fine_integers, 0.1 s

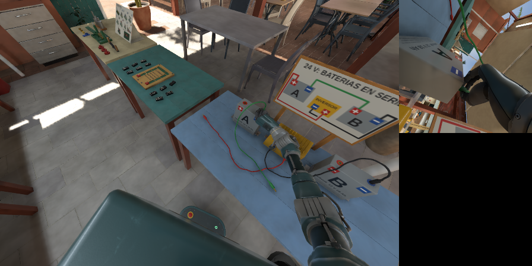R 739 -118 950, 99 11 -4, -11 99 7, 8, tips 13 35 124, 23 59 125, 5 57 125, -10 43 56, -22 42 50. Base. Head 22 57. Camera 115 24 1523, 51 21 -83, 38 -93 0
73894,-11778,94994,-351,16145,1358,823,1266,3483,12389,2268,5885,12472,469,5728,12509,-1016,4327,5572,-2197,4195,5039,0,0,0,3851,9869

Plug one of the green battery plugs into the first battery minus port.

73756,-12038,93869,-352,16281,1279,0,1768,5794,11513,2128,4767,12059,505,4586,11937,-1029,4345,5559,-2161,4196,5026,11,-2,-1,3851,9869
